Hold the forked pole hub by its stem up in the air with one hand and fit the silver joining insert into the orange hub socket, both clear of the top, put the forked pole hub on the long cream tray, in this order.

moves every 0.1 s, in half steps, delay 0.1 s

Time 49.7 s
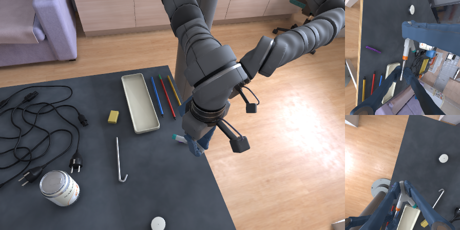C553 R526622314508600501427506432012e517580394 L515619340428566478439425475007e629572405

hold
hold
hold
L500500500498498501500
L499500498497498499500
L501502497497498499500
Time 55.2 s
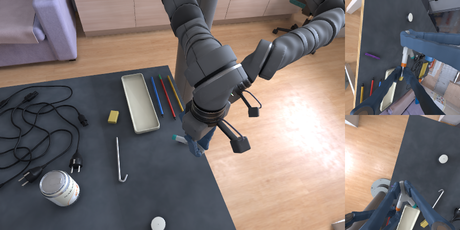C553 R526622314508600500427506432012e517580394 L516620335430566473439425475005e627571404

hold
hold
L503500501500500500524
hold
hold
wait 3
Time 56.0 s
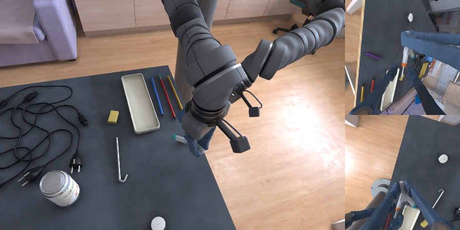C553 R526622314508600500427506432012e517580394 L516620335430566474439425476030e628571404

hold
L500498500
L501498502
Re477512496
Re456518491
Re440522488
Re438518487
Re438514487
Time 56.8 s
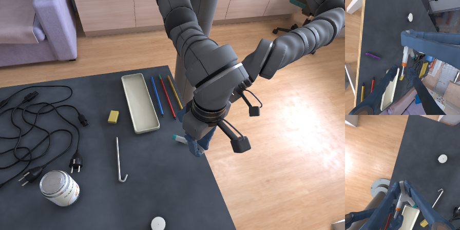C553 R526622314507600500427505432012e511583392 L516620335430566473439425476030e628571404

Re439508486
Re444504487
Re446500486
Re448498487
Re453496488 L501498502
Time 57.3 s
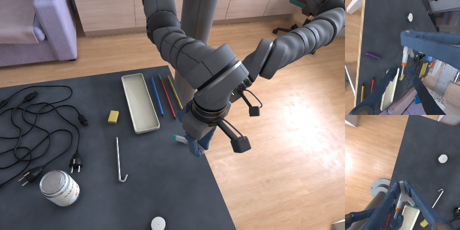C553 R526622314507600500427506432012e499584389 L517620335430566473439425476030e628571404

R498500501 L504492511
R493502505499502498500 L511482524
R480506516498506501500 L518472544
R464510530496510501500 L522462565
R443518553494514502500e422558537 L520458582
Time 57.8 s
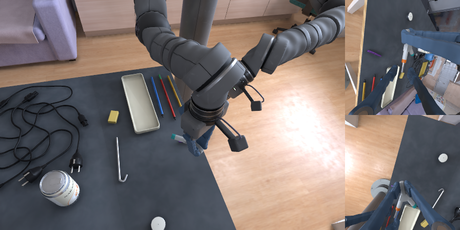C553 R525622315508600500426506433012e492585389 L518617339430566473439425475030e632570405

R427524574495516504500e395566549 L515460588
R415532593497518503500e380568561 L510468579
R412538603499516503500e382564573 L506478562
R411544605499516503500 L503488537
R411552605499516503500 L501496519
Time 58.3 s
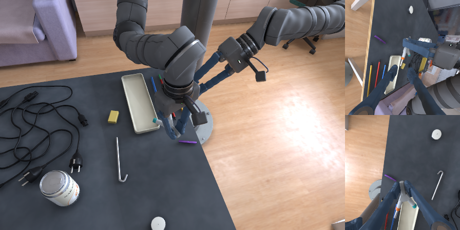C553 R509628330505600493419500442012e470600401 L521609356430566473439425475030e643568410

R418562596500516504500
R427570586500514504500 L499500503
R442570568500510504500e483550598
R457566550499508503500e501542583
R474544529e504526552
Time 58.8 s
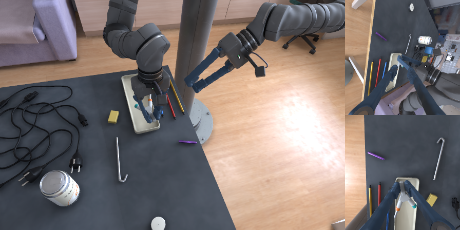C553 R492641351503600491413498451012e458614423 L521609358430566473439425476030e644568410

R488522513e505512524
hold
hold
hold
R502502499501500502500
R504506499503500501500
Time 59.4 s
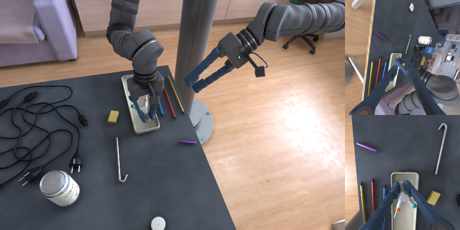C553 R489646354502600491412497453012e458617430 L521609358430566474439425475030e644568410

R504510499503500503500
R502512499
R500512500
R500512500
R500512500
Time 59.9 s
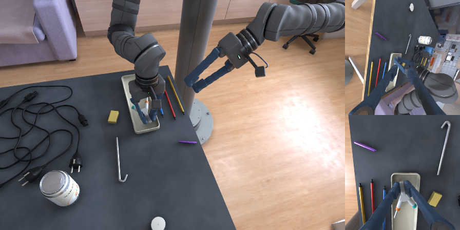C553 R490649354500600492412496452012e459617430 L521609358430566473439425476030e644568410

R500512500
R500514500
R500514500
R500510500
hold
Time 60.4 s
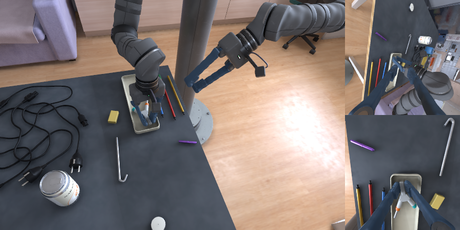C553 R490652354500600492412497453012e462619431 L521609358430566474439425476030e644568410

hold
hold
R500502500500498500510
hold
hold
hold
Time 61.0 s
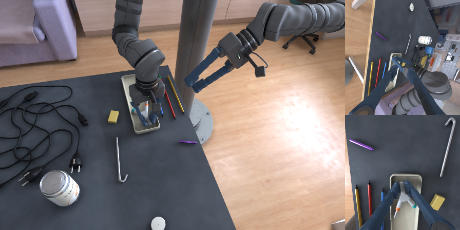C553 R489652354500600492412496452013e463619432 L521609358430566474439425475030e644568410

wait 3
R500500500
hold
hold
R500496500
R500488500
R500474500
R501454502
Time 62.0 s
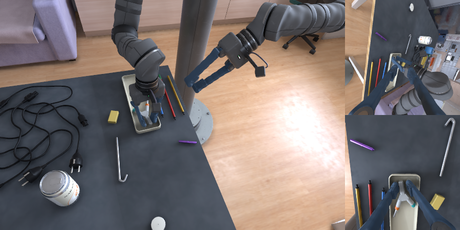C553 R490651354500600492412496452023e462619431 L521609358430566474439425475030e644568410

R501432502
R501410502e417442441
R499398503e397420427
R500400504e401412428
R498414505e420418440
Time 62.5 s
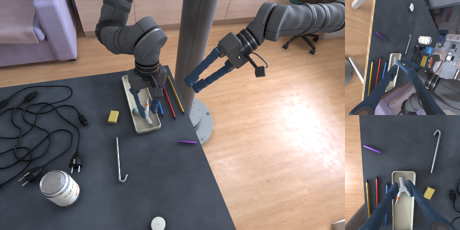C553 R490636354500600491412495452023e449610422 L521609358430566474439425475030e644568410

R500444504e452446462
Re477472483
hold
hold
hold
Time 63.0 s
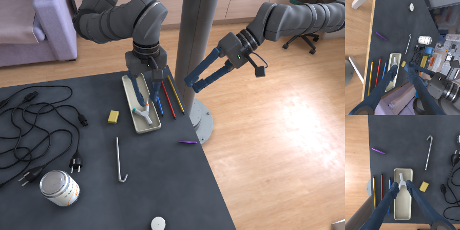C553 R490625355500600492412496452023e438598414 L521609358430566474439425475030e644568410

hold
hold
hold
hold
hold
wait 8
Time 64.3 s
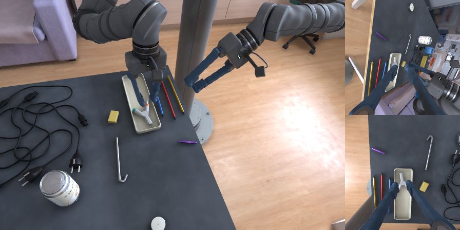C553 R489625355500600492412496452023e438599414 L521609358430566474439425475030e643568410

done
